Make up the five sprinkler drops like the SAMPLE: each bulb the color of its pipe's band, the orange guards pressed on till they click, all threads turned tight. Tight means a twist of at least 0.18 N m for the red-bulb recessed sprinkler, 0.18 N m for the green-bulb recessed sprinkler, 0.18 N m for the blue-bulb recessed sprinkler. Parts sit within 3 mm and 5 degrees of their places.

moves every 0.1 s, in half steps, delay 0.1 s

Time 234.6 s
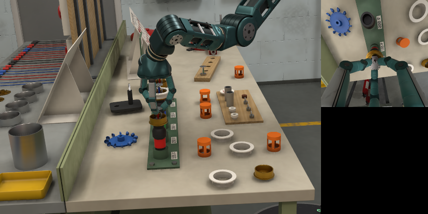C521 R492627585500600501576500435021t500484650i515509652m481511652e555581614

Ri468484477
Rt500516491i474488483m528484481
R500498498498498500500t500506498i491496496m511494496
R500498498498490500500t500499500i501500500m500500501
R500498496500460500500t500499500m499500500
R500498496500432500500t500498499i501501499m499501499
R500500498500448500500t500498499i501500499m498501499
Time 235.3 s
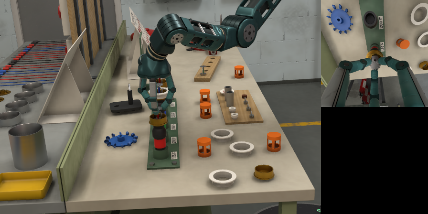C521 R492627584500600501587500450026t500481651i518510653m479512653e557586617

R500500500500480502500t500497499i502501499m497502499
Rt500497500i502501500
Rt500499500m499501500
Rt500498501i503502500
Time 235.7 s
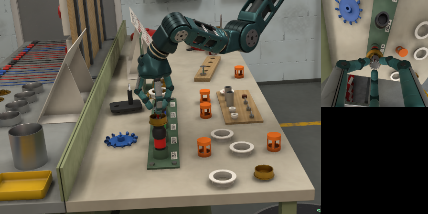C521 R492627584499600500594501465031t500478650i519511652m477513652e558587618

Rt500497502i503502501
Rt500496502
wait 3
R502502500
hold
